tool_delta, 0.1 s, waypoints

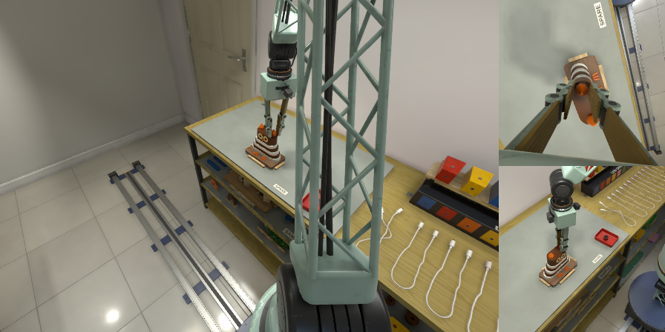R 108 543 809, 0 100 0, -96 0 -28, 31. Camera 727, 0 68 73, 100 0 0

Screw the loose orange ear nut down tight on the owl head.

R500500498500500454500
